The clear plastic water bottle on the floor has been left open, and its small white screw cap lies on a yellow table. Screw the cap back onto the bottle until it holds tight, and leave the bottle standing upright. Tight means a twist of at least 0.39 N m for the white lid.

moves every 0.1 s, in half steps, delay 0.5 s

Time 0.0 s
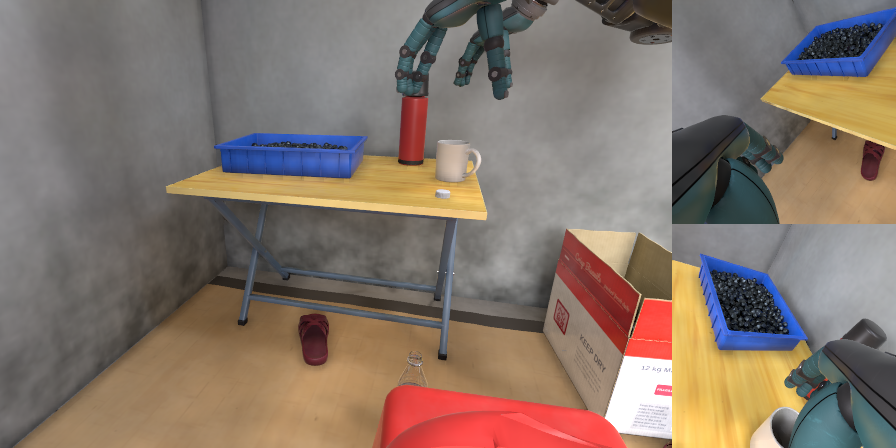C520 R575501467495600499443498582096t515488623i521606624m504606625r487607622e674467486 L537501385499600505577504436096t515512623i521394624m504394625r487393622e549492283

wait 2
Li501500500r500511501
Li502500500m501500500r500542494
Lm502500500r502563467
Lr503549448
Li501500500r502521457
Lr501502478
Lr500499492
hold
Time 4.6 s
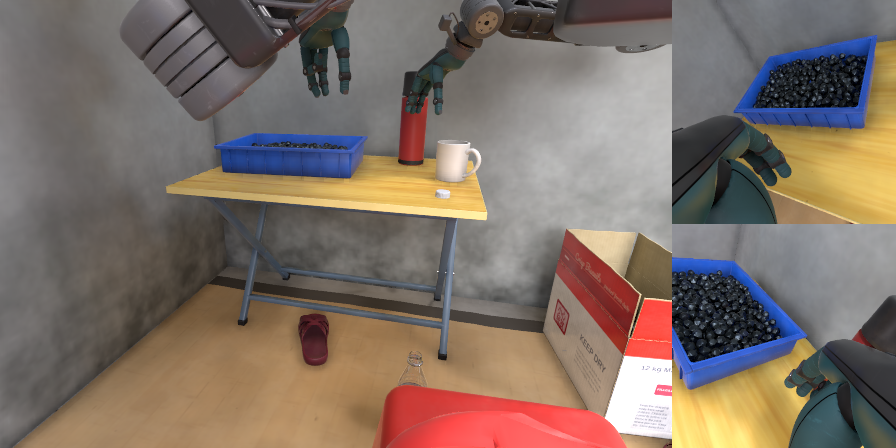C520 R549520490479597486458504591096t515488623i521606624m504606625r487607622e661471480 L499503439513599497553490416061t515491624i524415625m506415625r490460566e471493345

R458532404486478529500e498570461 L521508506494496493500
R462524401486478529500e498568456 L524510510493498495500
R465518398486478531500 L527512513495498496500m500499500e503492519
R472516396487478532500 L530516516497498497500e494480515
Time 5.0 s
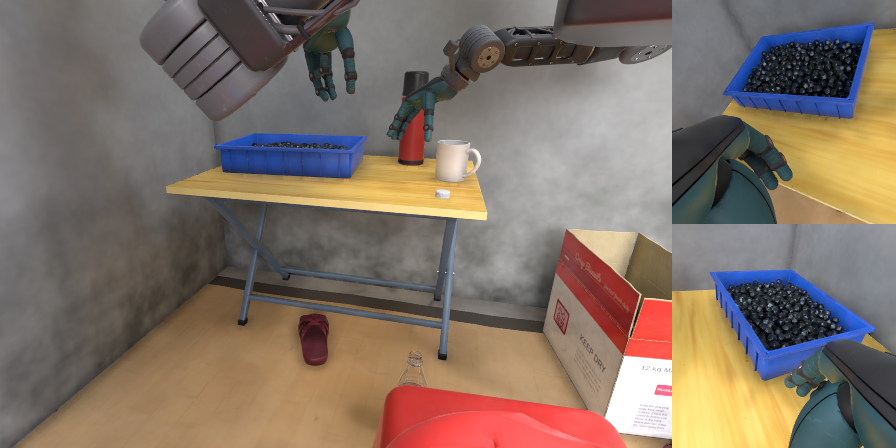C520 R540530475468591473443504582096t515488623i521606624m504606625r487607622e661476479 L501503439521597491555481419053t515487624i524419625m506418625r490460566e472493348

R478514392487480532500 L532516517e492472516
R487518392488482530500 L539520520498498499500e493468523
R495528393490486530500 L549522522e495464530
R511542401495494528500 L561524526498500499500e498460538
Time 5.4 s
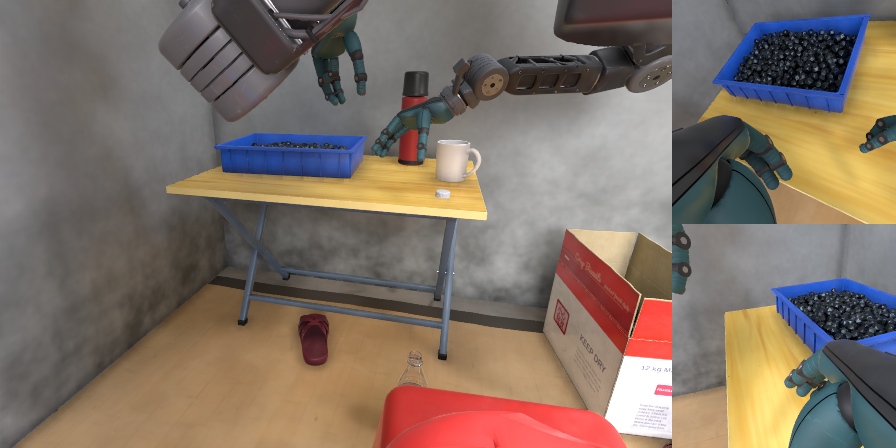C520 R530536452454578457429497571096t515488623i521606624m504606625r487607622e660493469 L507505441526596487556474422055t515488624i524418625m507418625r490460567e474493353

R525554404499502523500 L569524527499500497500r500500499e511472543
R536558404505508521500 L573526527e528492548
R542558405508512518500 L578524526
R548554405510518513500 L580522525500500500500
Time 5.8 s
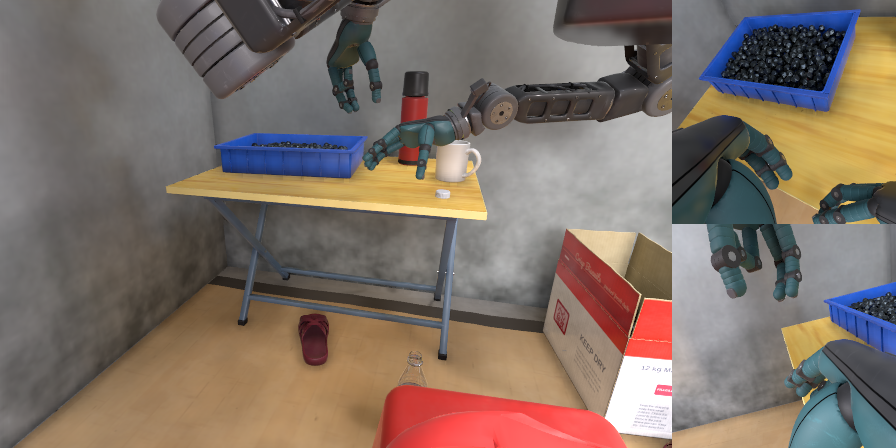C520 R527539432446565446423487562096t515488623i521606624m504606625r487607622e661501460 L514509444527595485557472423055t515488624i524418625m507418625r490460567e473489356

R549552410512522507500 L583518524499498502500e538492550
R544566432508526501500 L582514522501498503500e533466554
R537584461501528496500 L576512519502498505500e526450553
R524586494495524491500 L558510517504498506500e522452543
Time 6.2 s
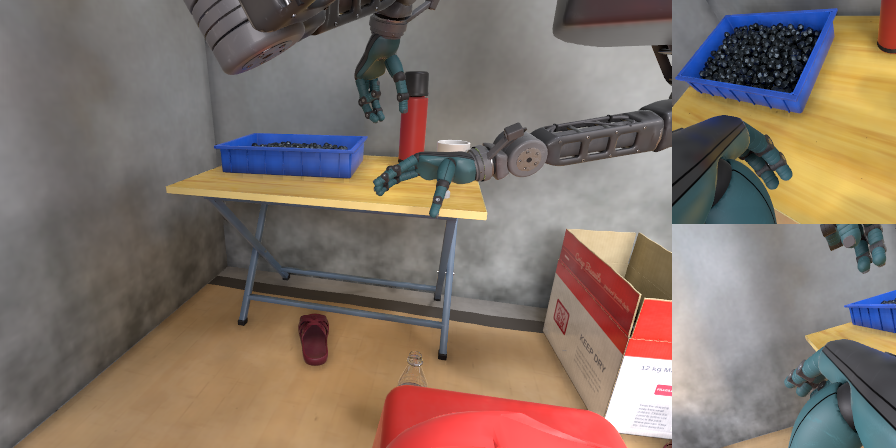C520 R531549413434555449428473564096t515488623i521606624m504606625r487607622e667508432 L528514450528595484557471423056t515488624i524418625m507418625r490460566e475483365

R514574514491518490500 L536508512504498506500e512460529
R506544517493510495500 L517504507e507476516
hold
R500502500 L500500500
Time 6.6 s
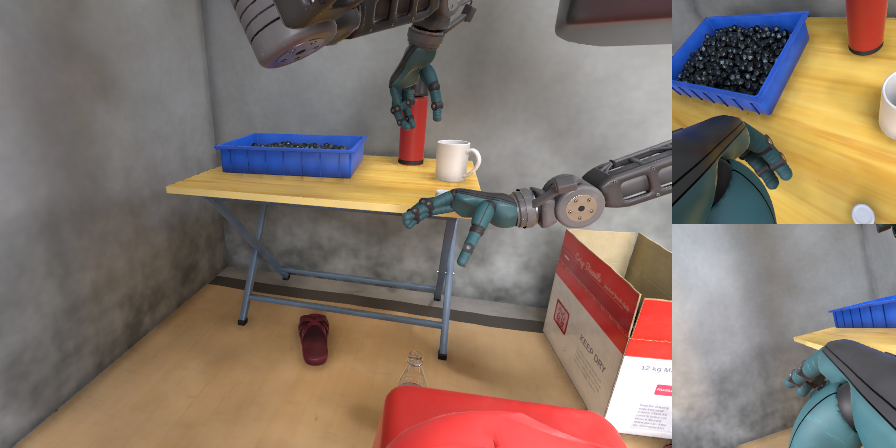C520 R541564396424556466442466574096t515488623i521606624m504606625r487607622e666499385 L547518455526595485558472424056t515488624i524418625m507418625r490460566e485479378

hold
R501506503499502497500 L502500501
R506530513493508495500 L508504501502498505500
R510558523488514491500 L516508502503496510500
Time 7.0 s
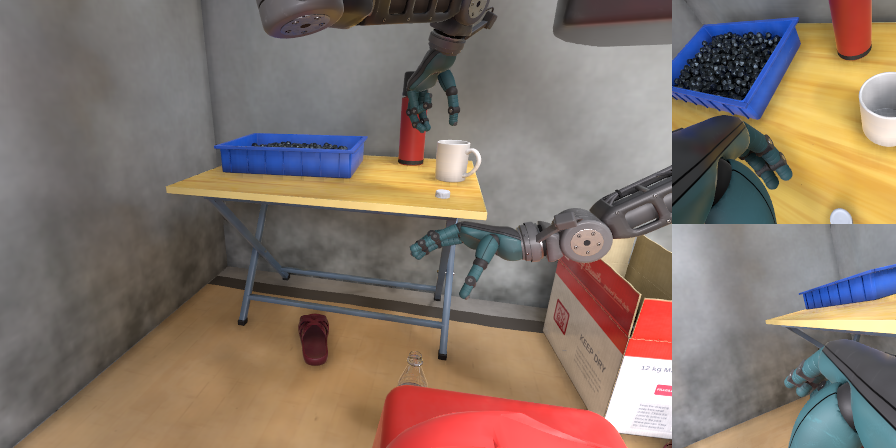C520 R543574399423557470448471580096t515488623i521606624m504606625r487607622e662500380 L552519456524596487560475424056t515488624i524418625m507417625r490460566e487473382

R515580538485520490500e470528501 L522514504506496513500
R518592548483524489500e468536511 L522518504508496518500
R520598553483528489500e466540516 L518518503510496519500e531510519
R522596552484530487500e466538516 L516518502510494519500e533524513
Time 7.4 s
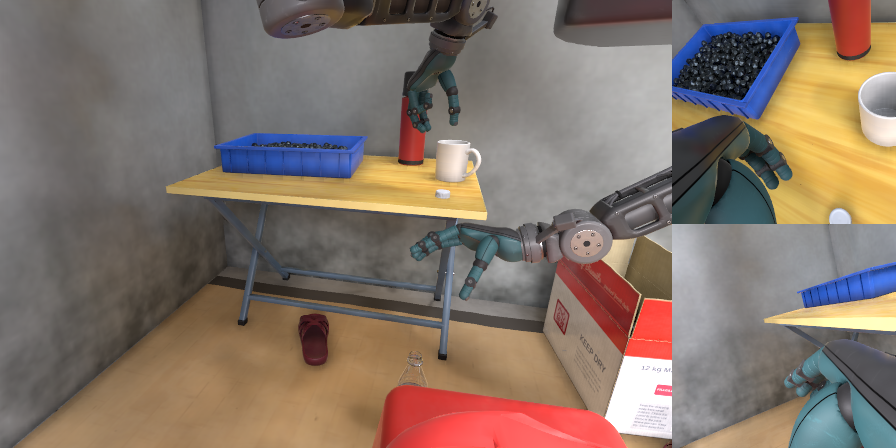C520 R543575399424558471448473581096t515488623i521606624m504606625r487607622e661500380 L552519456524596487560475424056t515488624i524418625m507417625r490460566e487473382

R521582545485526490500e468530515 L514518501509494516500e530526510
R520568536487522490500e473524513 L513514501509496514500e527520508
R517548528490518492500e481518510 L508508501506498511500e518518503
R512534520494512493500e488512508 L506506500505500509500e514518501
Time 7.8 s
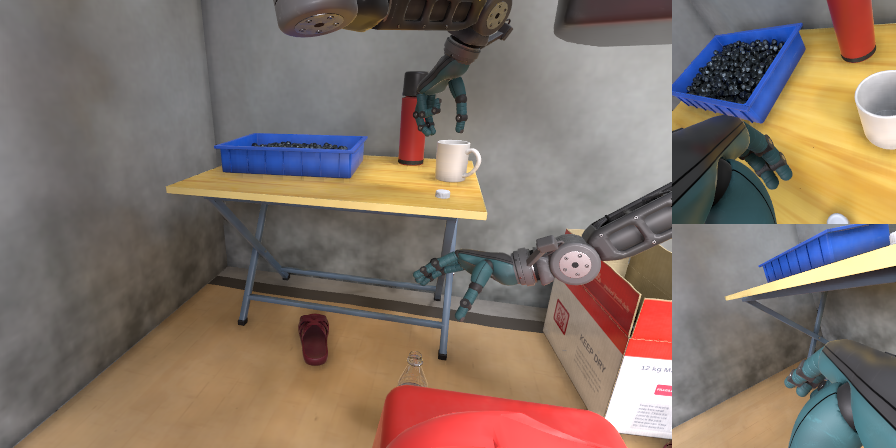C520 R546592407424560475459486590096t515488623i521606624m504606625r487607622e656505381 L556523457513599492564485425056t515488624i524418625m507417625r490460566e492473386

R507516509497506497500
hold
R500500500
hold
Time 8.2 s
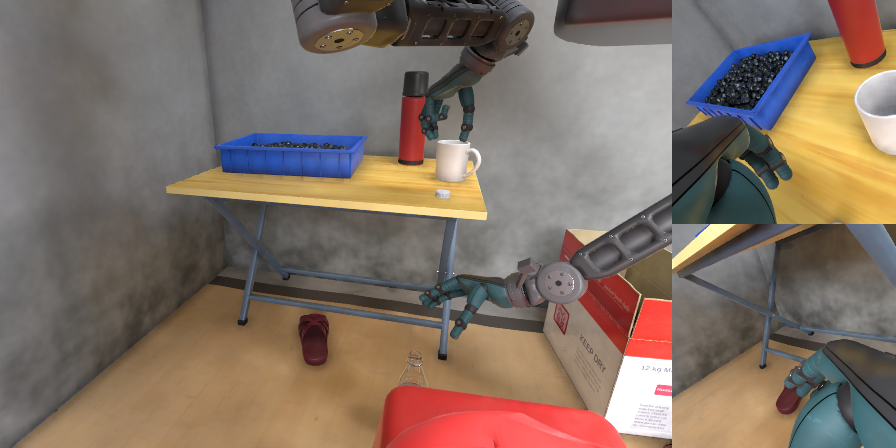C520 R551609416424563483477499597096t515488623i521606624m504606625r487607622e649513385 L559526458502600499568498426056t515488624i524418625m507417625r490460566e498478388

L500502500
R500510500e500510500 L500510500e502512501
R500528500e500528500 L500528500e502528501
R500544500e499542502 L500544500e502542501
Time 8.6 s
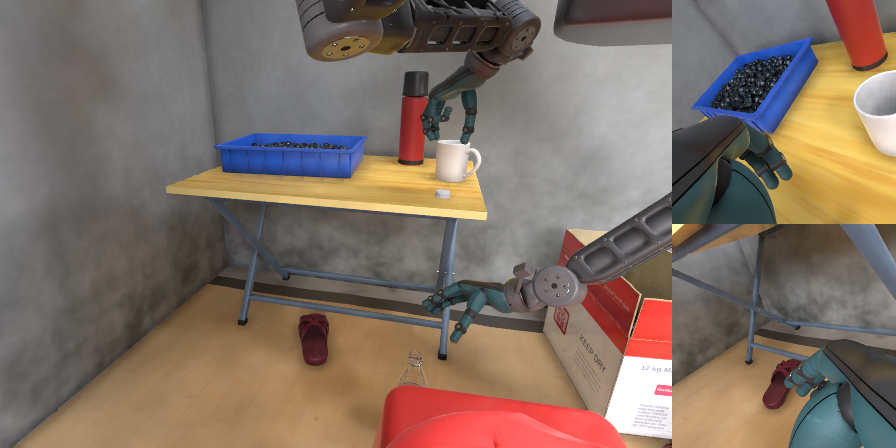C520 R552612418425564484479501598096t515488623i521606624m504606625r487607622e648514386 L559526458500600500568500426056t515488624i524418625m507417625r490460566e499479388

R500548500e497548503 L500550500e502546501
R500546500e499544502 L500546500e502544501
R501538498e503540497 L500536500e499540502
R501520498e504524495 L500520500e499526502
hold
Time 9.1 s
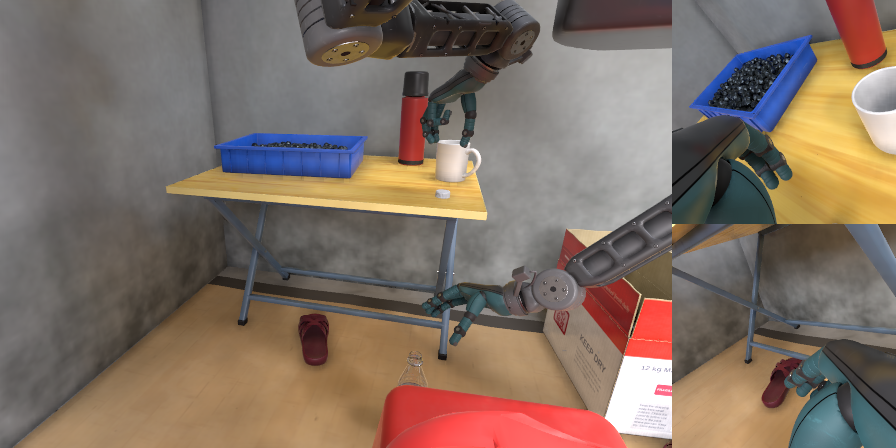C520 R552614418425564484479501598096t515488623i521606624m504606625r487607622e648516386 L559529458500600500568500426056t515488624i524418625m507417625r490460566e499482388

L500498500
hold
hold
R494516500 L500508500t500496500i500504500m500504500
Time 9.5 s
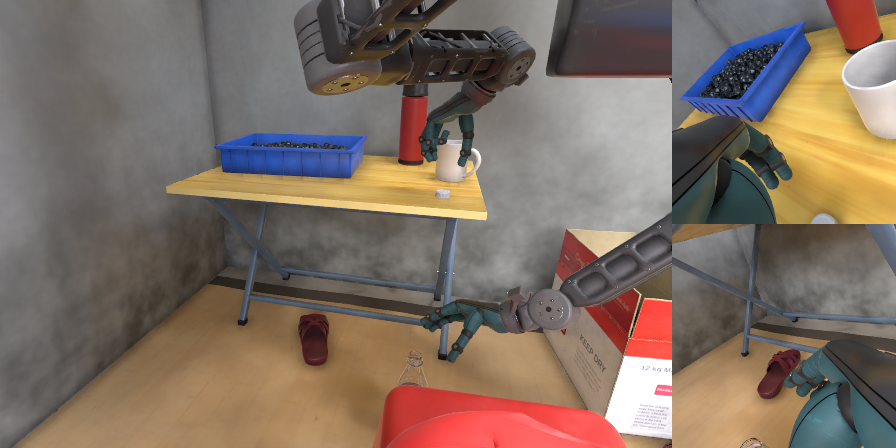C520 R552624418425564484479500598096t515488623i521606624m504606625r487607622e648526386 L559538458500600500568500426056t515488624i524418625m507417625r490460566e499491388

R489536496499498502500e484526535 L500518500t500495500i500502500m500502500e507522494
R480558492500494506500 L499530504t501484498i499507499m500507498r500500498e511540487
R476570490499490508500 L496538509500498500500t500494500i500503500m500503500r500499500e517546485
R471576491499490508500 L496542509t501485497i500510499m500509498r500500498e517546483
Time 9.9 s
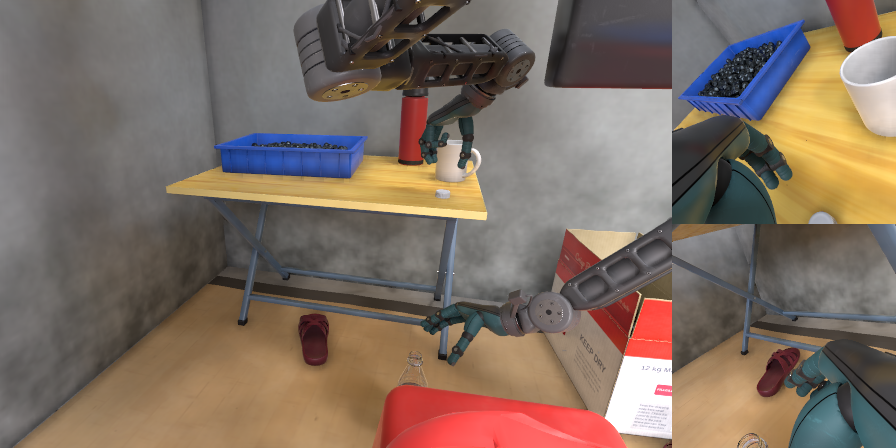C520 R552624417425564484479501598096t515488623i521606624m504606625r487607622e648527386 L559539458500600500568500426056t515488624i524418625m507417625r490460566e499492388

R471574491 L496540505t499507501i501499501m500499501r500500501e517544483
R473564492499496502500 L496536500499500502500i500497500e515538484
R478550489 L499530497r500500502e511530487
R487536495 L501524498t500504500e509524488
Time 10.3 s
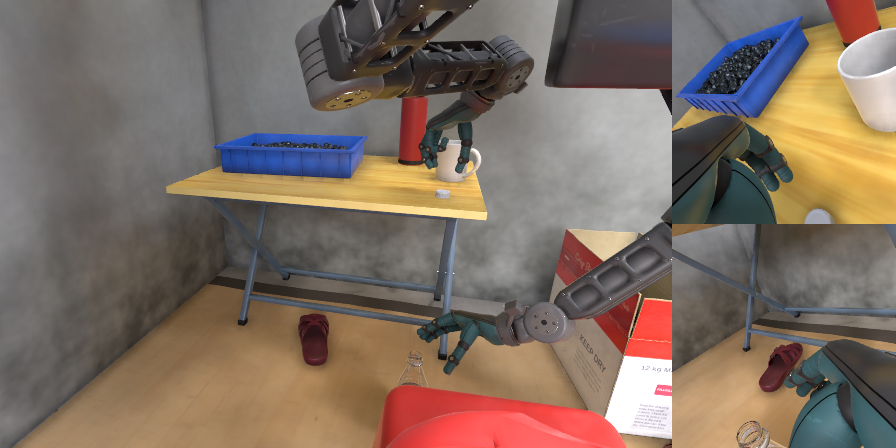C520 R549633416423561482477500597096t515488623i521606624m504606625r487607622e642534396 L559543458500600500568500426040t516478624i523423625m507423624r490460565e501498386

R493524497 L502516501e508520490
R498514499
L502502501
hold
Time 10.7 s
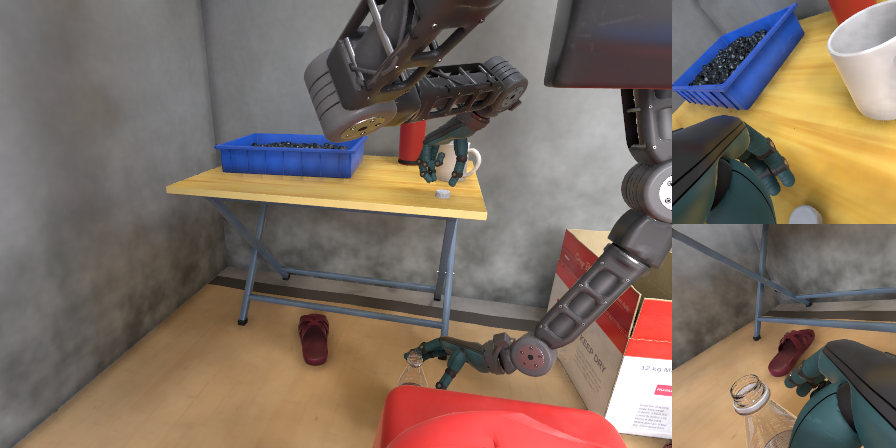C520 R543647414422558478473499596096t515488623i521606624m504606625r487607622e625542404 L558551459499600500568500427043t515482624i524424625m507423625r490460565e504506383

R500500500
Rt500505501i500495501m500495500r500495500
R503500499 L500504500e504508495
R505500498t500505501i500493501m500495500r500495500 L500510500e508516490
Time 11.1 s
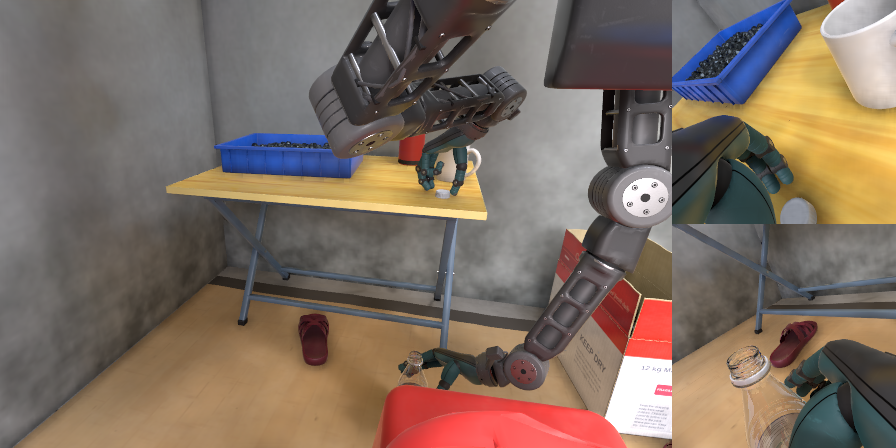C520 R542651414422558478472500596096t515488623i521606624m504606625r487607622e619543406 L558553460499600500568500427046t515484624i523423625m507423625r490460566e505509381

Rt500506500i500495500m500495500r500495500 L500512500e509520488
Rt500506500i500495500m500495500r500495500 L501512498e509518488
Rt500505500i500496500m500495500r500495500 L500512500e509518488
Rt500505500i500495500m500495500r500495500 L500512500e509518488
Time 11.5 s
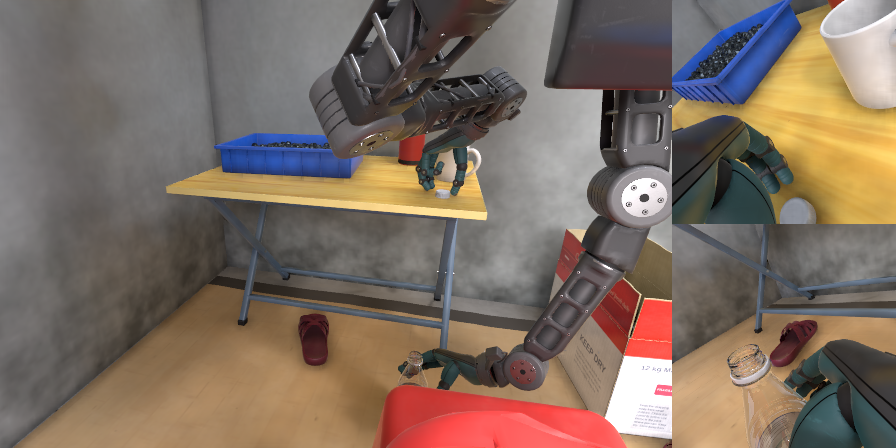C520 R542651414422559478472500596095t515492624i521601625m504602625r488602622e619543406 L558553460499600500568500427046t515484624i523423625m507423625r490460566e506509381

Rt500506500i500496500m500495500r500495500 L500500500e497496503
Rt500505500i500496500m500495500r500495500
Rt500505500i500501500m500495500r500495500
Rt500505500i500501500m500495500r500495500
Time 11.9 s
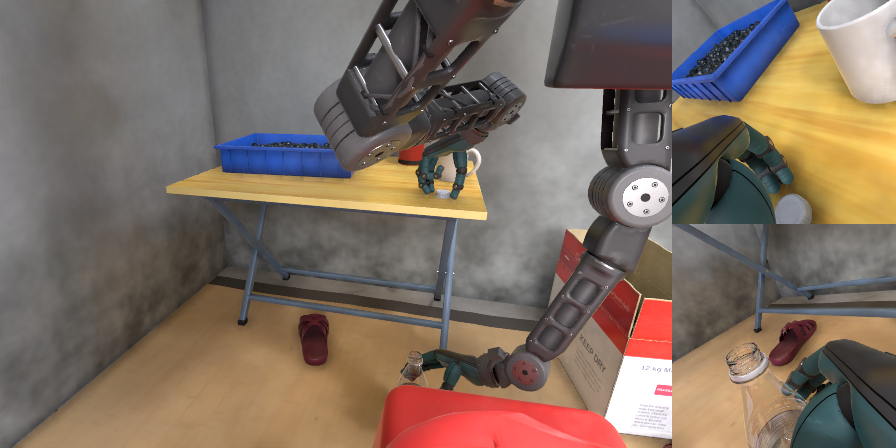C520 R543651413422559478472500596081t515499624i521594626m504596625r488596622e619543406 L558555460500600500568500427046t514484624i523423625m506423625r490460566e508513379

Rt500505500m499500500r500495500
Rt500505500m500501500r500495500
Rt500504500r500495500
Rt500504500r500495500 Lt501500500
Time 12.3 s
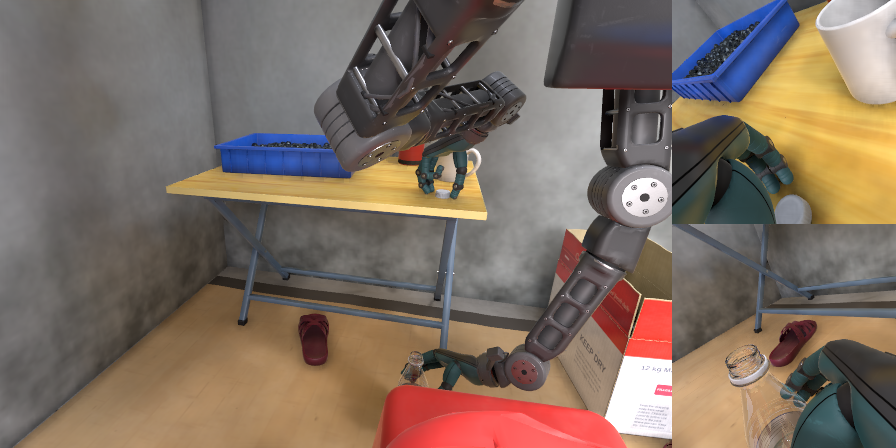C520 R542651413422559478472500596071t515504624i521590625m504591625r488591622e620543406 L558555460499600500568500427046t515484624i523423625m506423625r490460566e507512379

Rt500504500r499500500
Rt500504500r500501500
hold
Rt500503500 L503500499
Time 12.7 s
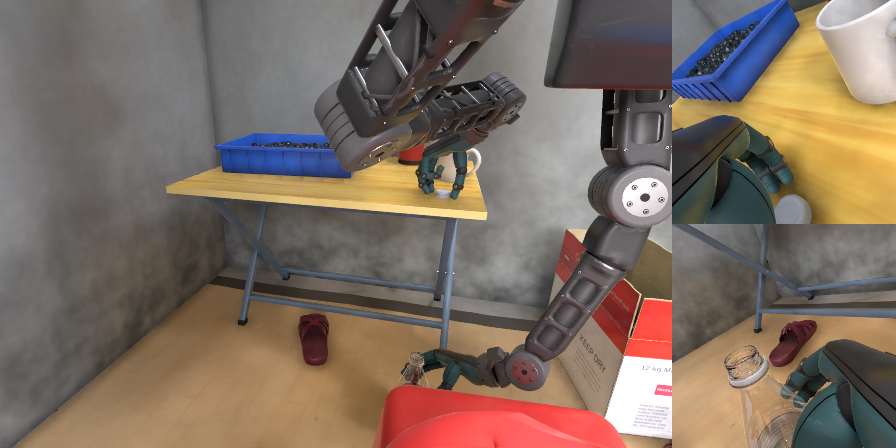C520 R543651413422559478472500596066t515510624i521592625m504591625r488584622e620543406 L558555460499600500568500427046t515484624i523423625m507422625r490460566e507512379

Rt500503500 L505500498e509510495
Rt500504500i500497500m500498500r500502500 L508500497e511512494
Rt501517497i500489500m500494499r500501500 Le508508497
Rt502529493i500482500m500489499r500498500
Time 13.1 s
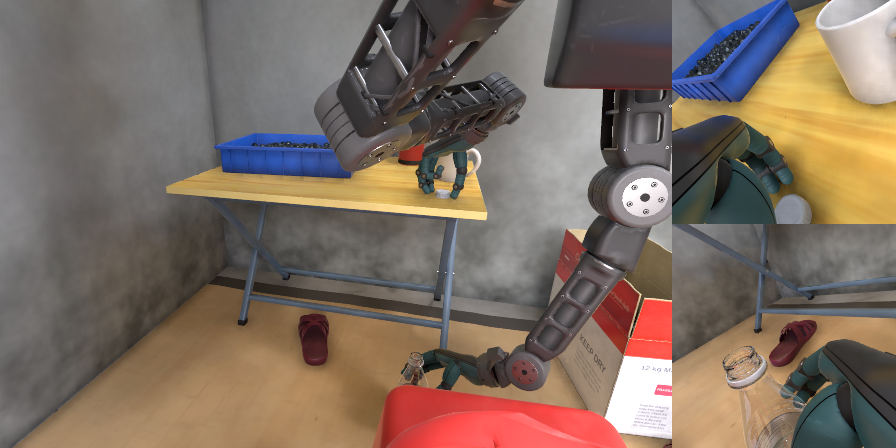C520 R543651413422559478472500596061t515515624i521592625m504591625r487584622e620543406 L558555460499600500568500427046t515484624i523423625m507422625r490460566e507512379

R500500500t503532491i499480500m500488499r500496500
Rt503533490i499478499m500485499r500495500
Ri499478498m500485498r500495499 Lt500488500i500511500m500512500
Rr500495499
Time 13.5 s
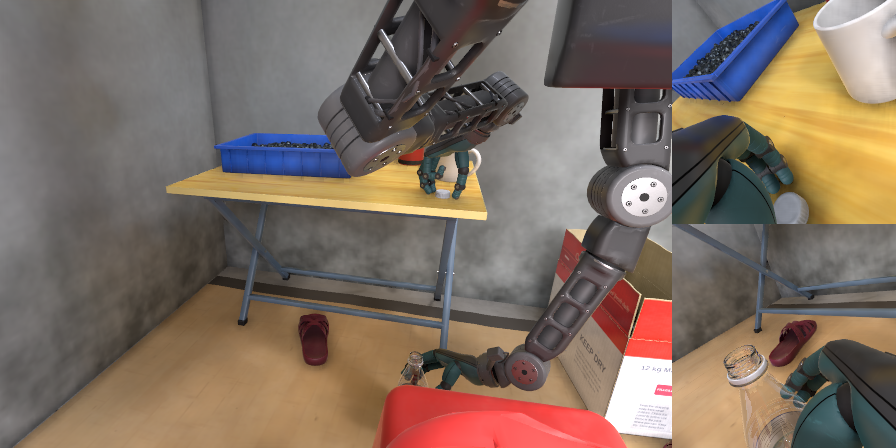C520 R543651413422559478472500596057t515518624i521590625m504591625r487586622e619543406 L559555459500600500568500427046t515484624i523423625m507422625r490460566e509514379

Rr501495500 Lt499493500i500507500m500507500
Rt503533489i500480498r501497500 L500500500t501488497i500505499m500505498r500500499
Lt502476492i499510497m499511495r500500497
Lt503468487i498515495m499516493
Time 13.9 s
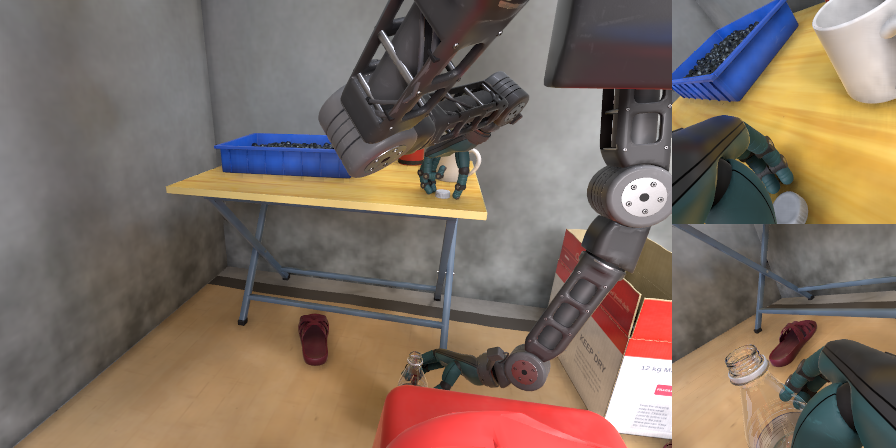C520 R542651413422559478472500596053t515520624i521588626m504589625r487583622e619543406 L559555459499600500568500427041t516481624i523425625m507425625r490460566e509514379

Lr500500497
Re503502514 Lt502470488i498516495m500517493r500500497
Re506504524 Lr500500497
Re505504526 Lt501478492i498513496m500514495r500500497
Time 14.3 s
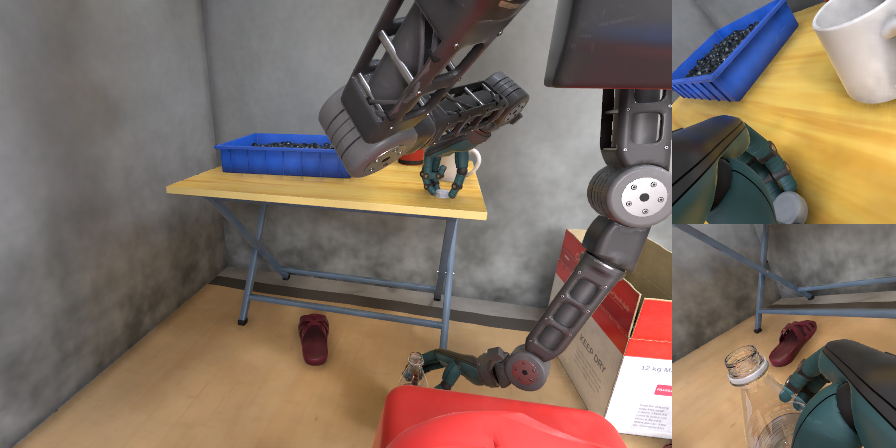C520 R543651413422559478472500596053t516520624i521587626m503588625r488583622e619543406 L559555459499600500568500427025t516473624i524433625m507432625r490460566e509514379

Re501502524 Lt500484495i498508498m499510497r500499497
Re499502525 Lt500486496i498507498m499509497r500499497
Re499502525 Lt500487496
R499500502e499502525 Lt500487497i499506499m500508498r500499498
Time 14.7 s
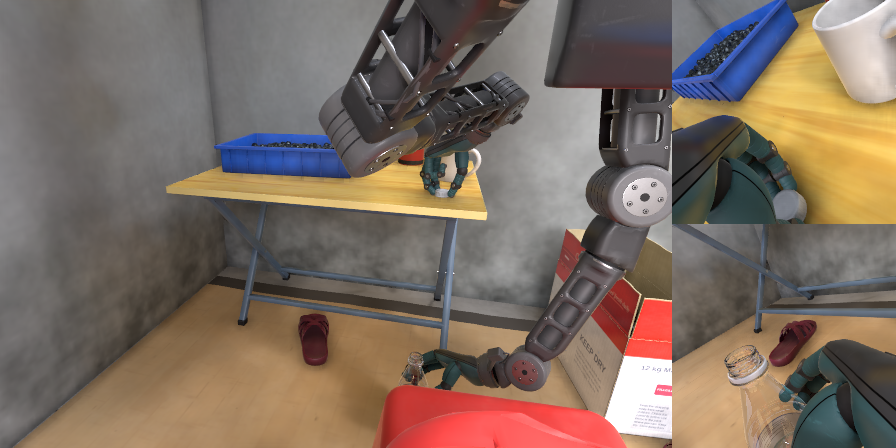C520 R543651413422559478473500596053t516520624i521587626m504588625r488583622e620543407 L559555459499600500568500427023t516471624i524434625m506433625r490460561e509514379

Re497502525 Lt501486496m500508497
R499492502 L500494500t501483495i499508498m500509497r500499499
R501478503500502500500t501533489m501487498r500497500 L498486499500498500500r500499499
R501454503500506500500e568488512 L497470492500492500500t501484496
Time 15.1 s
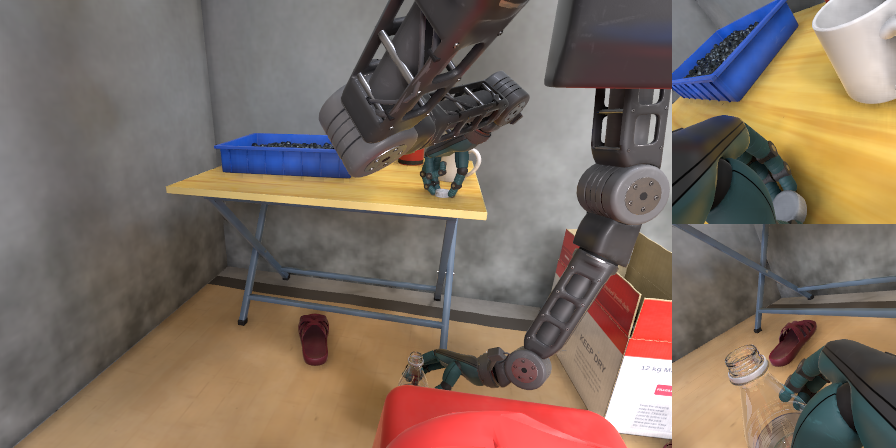C520 R543651413422559478472500596053t516520624i521587626m504588625r488583621e620544413 L559555459499600500568500427024t515472624i523434625m506433625r490459557e509514379

R501430503500508500500e588480507 L492456482498486499500
R498412506500512500500 L481450462500478500500
R493404506500516500500 L467452442500470500500t501482495
R488416502501516503500 L465464437500470500500t501480494i499509498m500511496e451468500
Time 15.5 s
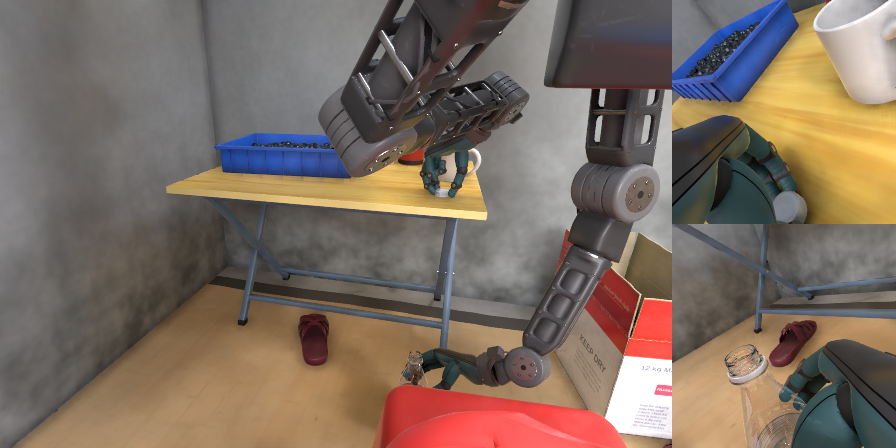C520 R542649413422559478473500596053t516520624i521587626m504588625r488583622e623544417 L559554459499600500569500427024t515472624i523434625m506433625r490457556e509514379

R487440499501514503500 L466480444500476500500t501478493i499510497e429422521
R488456504501512503500 L466490454499478502500e430406526
R489458506499512502500e514492486 L468494457498478499500t501479493e446416517
R492448503499516502500e516490481 L466500446498474499500t501480494e450422508
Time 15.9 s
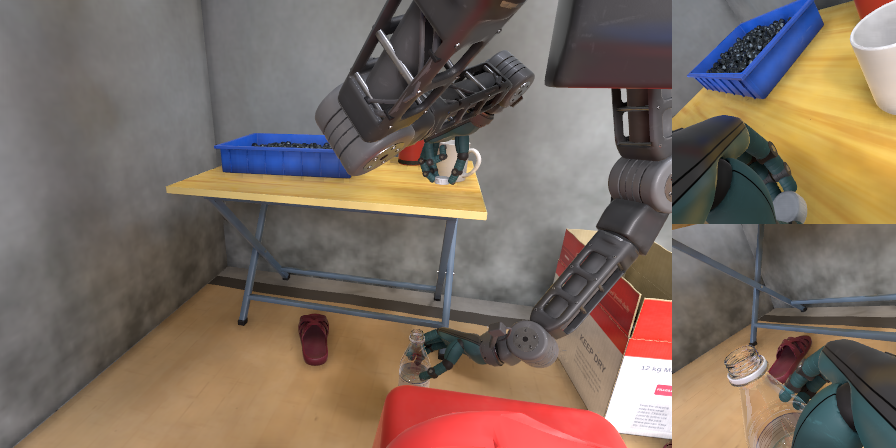C520 R543633415421560485481500598053t515520624i521587626m504588625r487583622e641539415 L555544452500600500579500438024t515472624i523434625m506433625r490457555e507514377

R493438502500518500500e516486470 L461508429498468499500e451428500
R491430501500520500500e517486474 L459520424498464499500e459444495
R488426502499522502500e513492494 L459530430498462499500t501481494i499508498m500510496e470464490
R489420506501522503500e513494501 L466540446497462501500e481488488
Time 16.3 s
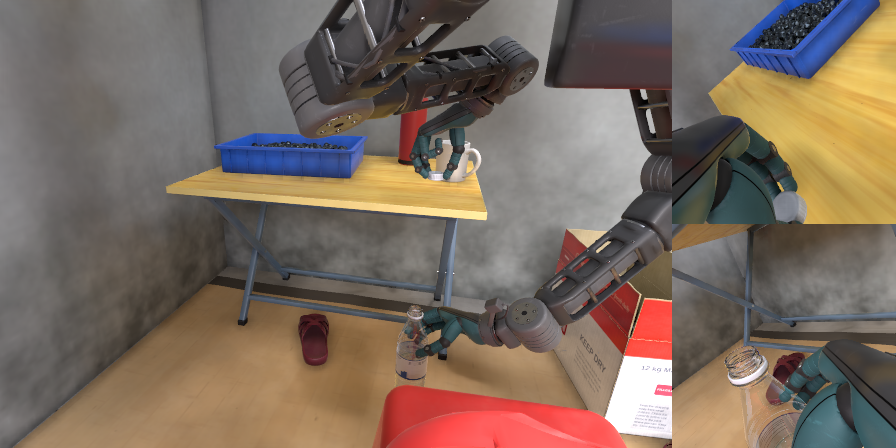C520 R540623416420559491489500599053t515520624i521587626m504588625r487583622e645536410 L550542443500600501587501450024t515472624i524434625m506433625r490457555e496502380

R494416510502520501500e513490490 L473546459497462501500e491506490
R496420509500518500500e510492496 L484548470498468499500t501482495e499518491
R499430504500516500500e508496501 L492546477500474500500e503522493
R497446503500512500500 L494536489500480500500
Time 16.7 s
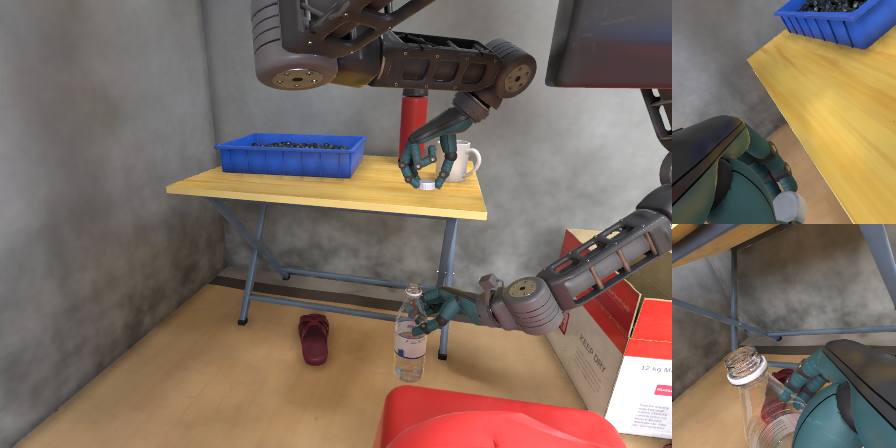C520 R538609416419559503504501600053t515520624i521587626m504588625r487583622e650533405 L541545427501600501596500474024t515472624i524434625m506433625r490457555e485487380

R499460504 L497524497500486500500
R499478504502504501500 L497514501t502483495i498507498m500509497
hold
R500498500
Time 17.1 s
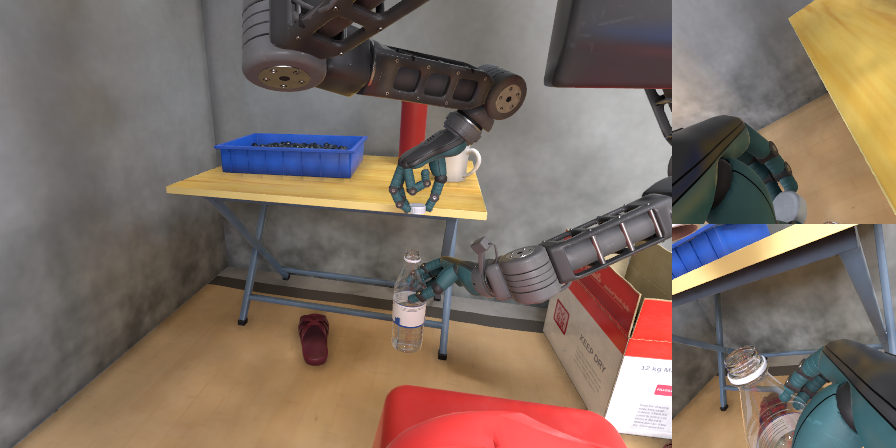C520 R537594419420559513516501599053t515520624i521587626m504588625r487583622e652532404 L537553421501600500600499494024t515472624i524434625m506433625r490457555e484488378

R500498500499500502500 Lt501482495
Lt501484495i499507498m499508497
Lt500488497i499505499m499506498
L502506507
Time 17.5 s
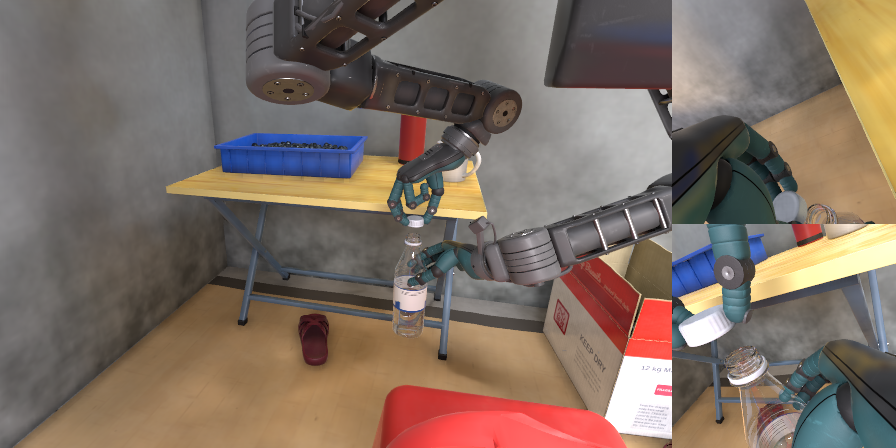C520 R537587420421559517521500598053t515520624i521587626m504588625r487583622e653531403 L536558420500600500600500503024t515473624i524434625m507433625r490457555e485492377

R498500499 L501516513t500487496i499506498m500507497e510514502
R498500499499500502500 L502522516e512524498
L502522512e510526496
R500498500501500503500 L502518505t501483495i499507498m500508497e509524493
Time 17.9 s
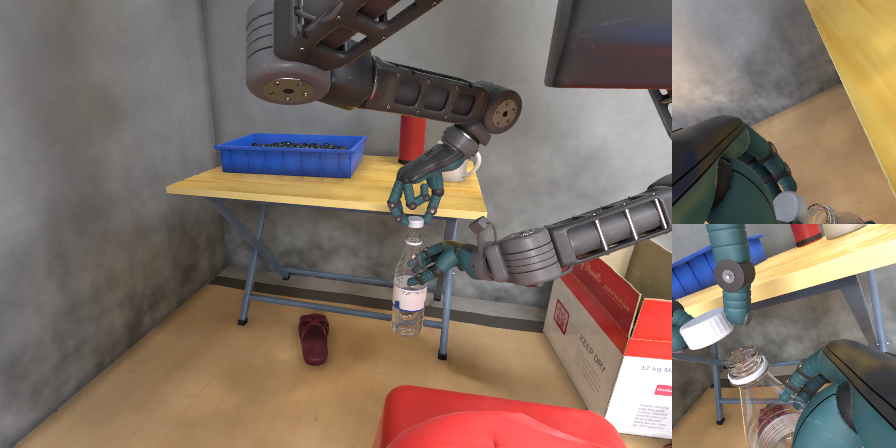C520 R537587420421559517521500598053t515520624i521587626m504588625r487583622e653531403 L536558420500600500600500503024t516472624i523434625m506433625r490457555e485492377

L499516502t501481494i499509498m500509497e506520491
L498514499t501480494m500510497e503516493
L498512499e502512494
L500510500e504512495
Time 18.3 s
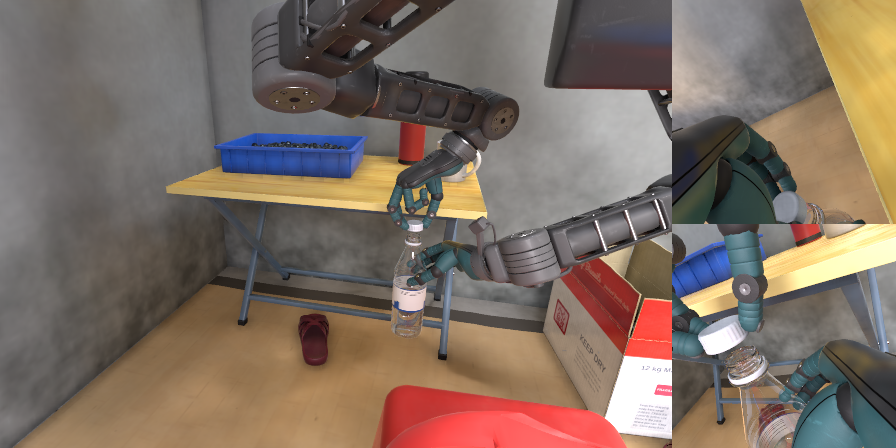C520 R537587419421558517521501598053t515520624i521587626m504588625r487583622e653531403 L537561422500600500600500503024t515473624i523434625m506433625r490457555e486495378

L500508500t501482495e504512495
L500506500t500483495i499508498m500509497
hold
Lt500484496m500508497
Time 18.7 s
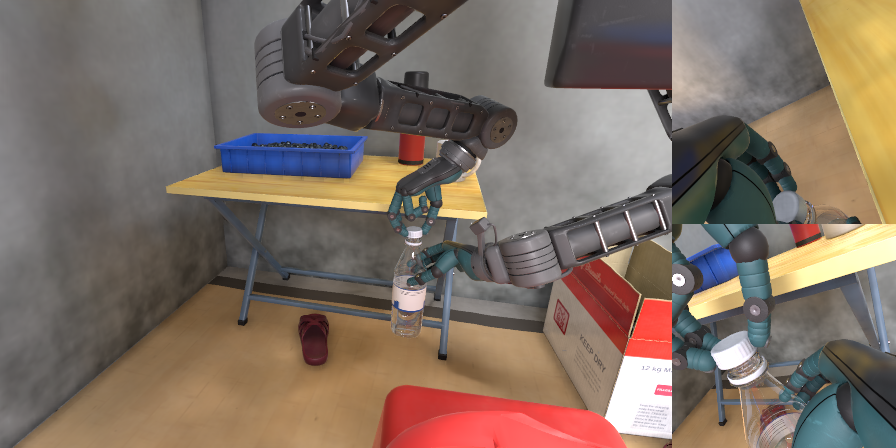C520 R537587419420558517521500598053t515520624i521587626m504588625r487583622e653531404 L537565423500600500600500503024t515472624i523434625m506433625r490457555e488499376

Rt504533489i498481498r500496500 Li499507498
L500500500500502500500t500485496
L500502500500520500500m500507497
L500502500500546500500t500485496i499506498
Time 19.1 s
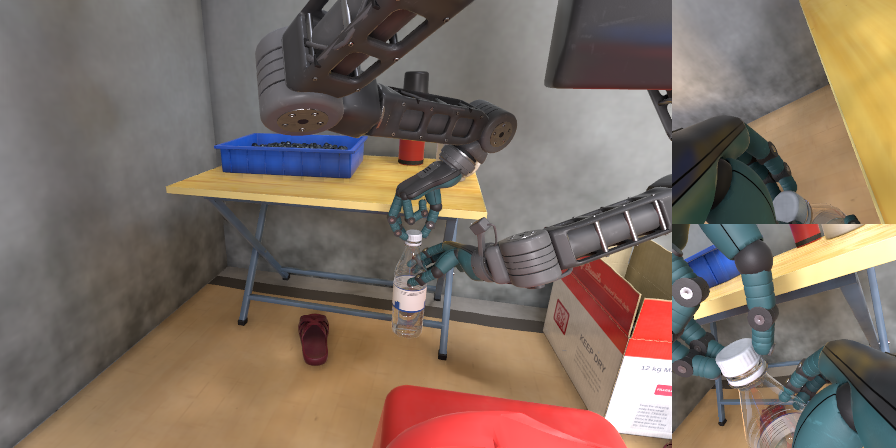C520 R537587419420558517521500598053t514519624i521587626m504588625r487583622e653531404 L537566423500600500600500503024t515472624i523434625m506433625r490457555e488501375

Rr501498500 L498500499500570500500t500486496m500507498
L498500499500586500500t500484495i499507498
L498502499498594499500t501475492i499512497m500512496r500500501
L500502500498596499500t502470488i498515495m500515494
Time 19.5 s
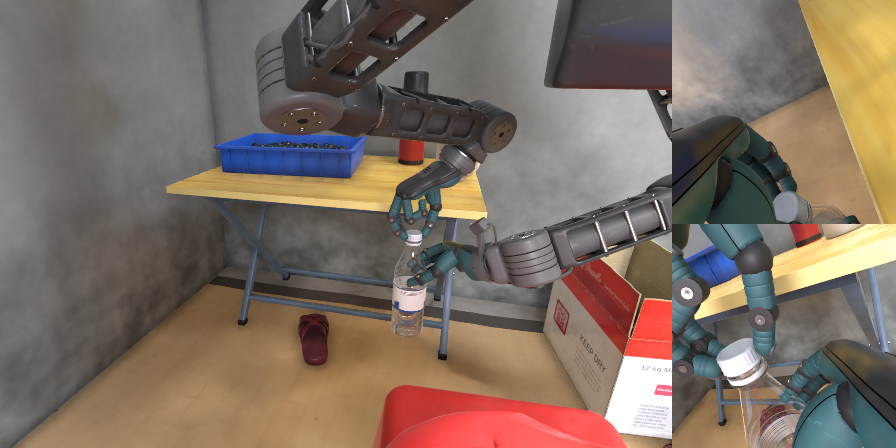C520 R537587419420558517521500598053t514519624i520587626m504588625r487583622e653531403 L537566423500600500600500501024t515473624i523434625m506434625r490457555e488501375

L499500502501596498500t502468487i498516495m500516493
L499500502501596498500
L498500499501596498500
L498500499500596500500r500500499
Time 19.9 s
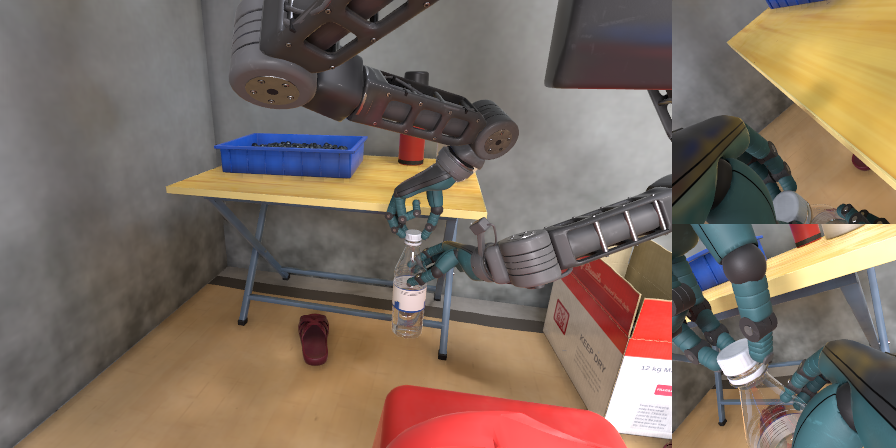C520 R537587419420558517521500598053t515520624i520587625m504588625r487583622e653531404 L537566423500600500587500451024t516472624i523434625m506433625r490457555e481493374

R500498500 L499500502500596500500
L499502502499596497500
L499500504499596497500
L499500504501596498500
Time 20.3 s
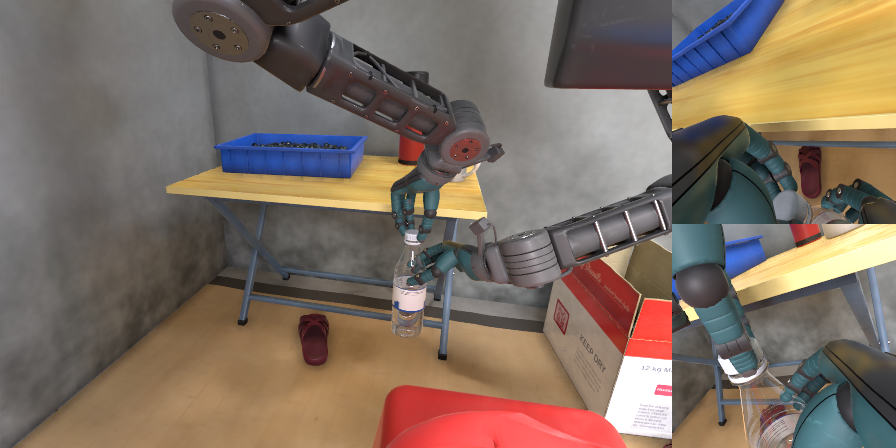C520 R537587420420558517521500598053t516520624i520587625m503588625r487583622e653531404 L537566423500600500537500407023t516472624i524434625m506434625r490457556e471479368

L500500504501596498500
L500500504501596498500
Rt502532490i500480499r500497500 L500500504500596500500
L501500503500596500500
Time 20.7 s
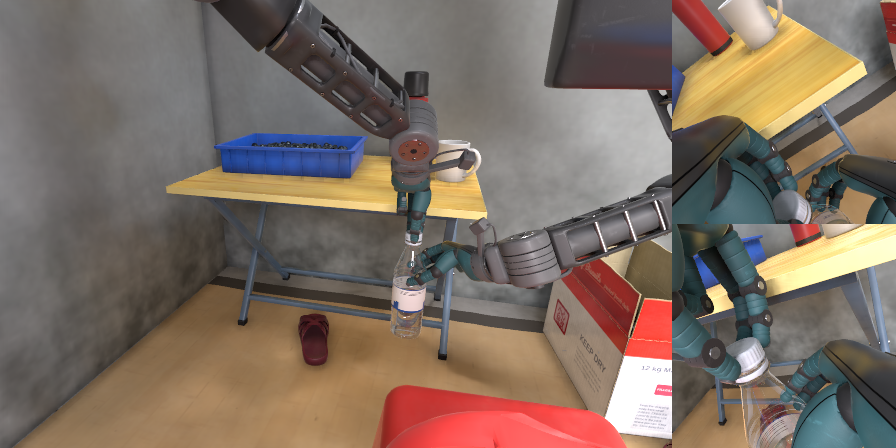C520 R537587419420558517521500598053t516520624i520587625m503588625r487583622e653531404 L537567422499600499470499405023t516471624i524434625m506433625r490457555e466465363

L501500503498596499500
L501502503498596499500
L503502503499596502500
L503502503499596502500
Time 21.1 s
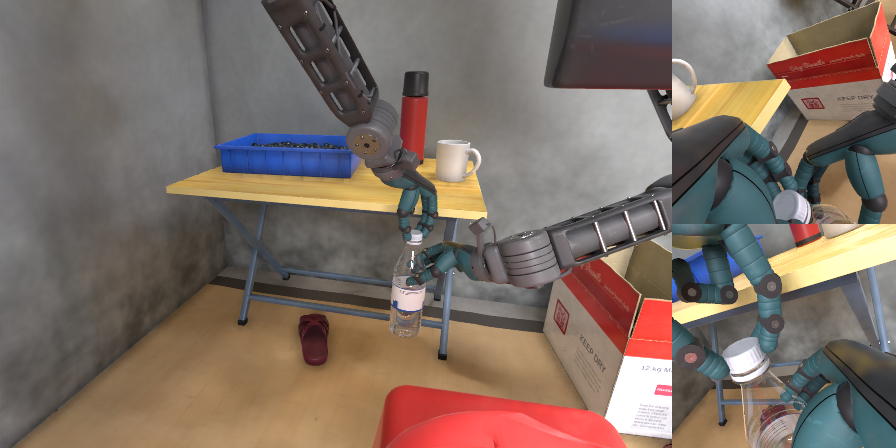C520 R537587420420558517522500598053t516520624i520588625m503588625r487583622e653531404 L537567422499600501412500452023t516471624i524434625m506433625r490457555e478446375

L503502503500596500500
L503502503500596500500
L504502501500594500500
L502502501499584502500
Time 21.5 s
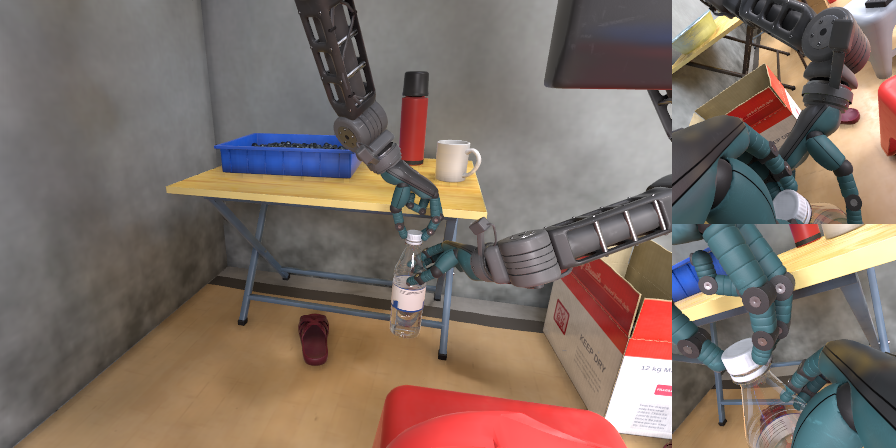C520 R537587419420558517522500598053t516520624i520588626m503588625r487583622e653531403 L536567422500600500401500510023t516471624i524434625m506433625r490457555e488444384

Rt501532490i500480498 L499502502499568502500
L499502502499540502500
L501502503502516501500
hold
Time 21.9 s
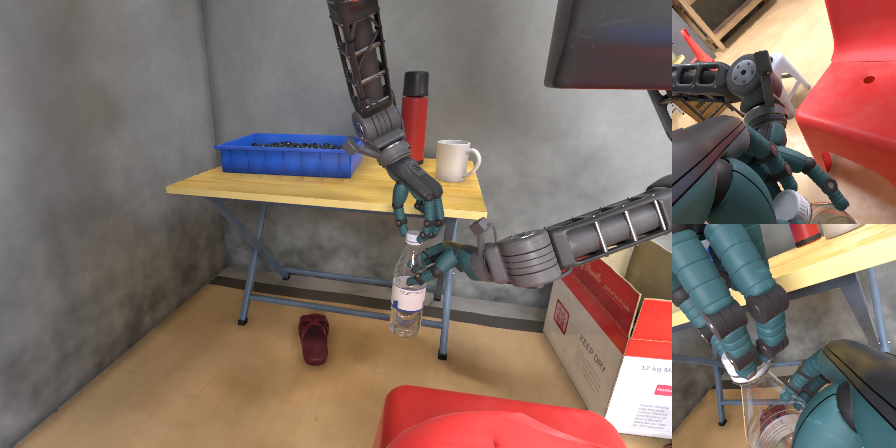C520 R537587420420558517522500598053t516520624i520587626m503588625r487583622e653531403 L537567422500600500435500576023t516471624i524434625m506433625r490457555e502449394

hold
L502502501500502500500
L502502501500520500500t499469487m499515494
R500498500500498500500 L502502501500540500500
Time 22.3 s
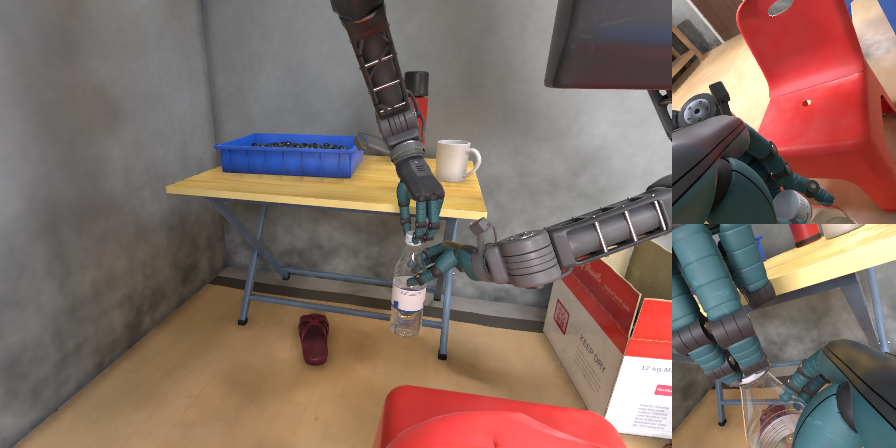C520 R537587419420558518522500598053t515520624i520587626m503588625r487583622e653531403 L536567422500600500463500593023t517472624i524434625m506434625r490457555e502454394

L500502500500548500500
L500502500500548500500
L500502500500544500500
L500502500502540501500t494469487i498517494m501513495
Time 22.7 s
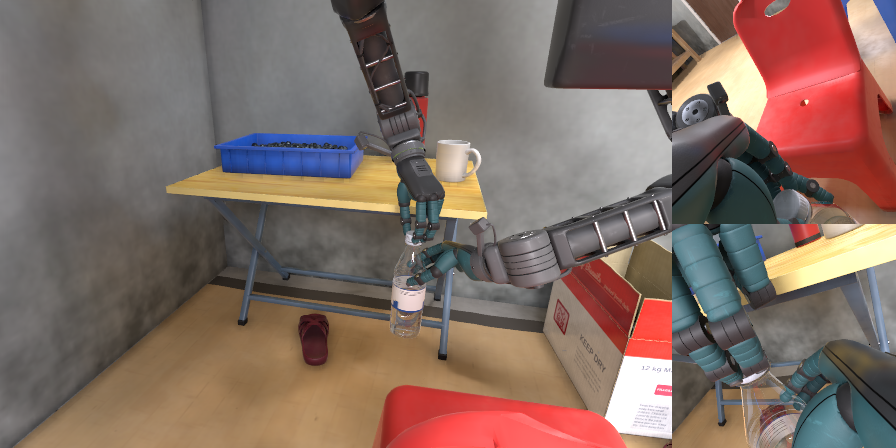C520 R537587420420558518522500598053t515520624i520587625m503588625r487583622e653531403 L537567422500600500464500593023t517471624i524434625m506434625r490457555e502454395

L500502500502528501500
L500502500500518500500
L500502500500512500500t490469487m500511495
R500498500500500500500t500533490r501499500 L500500500500498500500
